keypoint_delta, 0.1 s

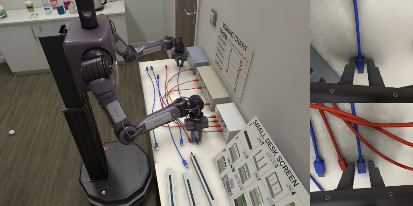R 175 934 785, 5 97 -26, 99 0 17, 26. L 151 932 1513, 9 97 24, -93 0 36, 23. Base. Camera 1699, -3 65 76, 100 4 0

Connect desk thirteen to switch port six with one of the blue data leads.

R500500500525500505475500496 L500500500521500492479500508 B500500500
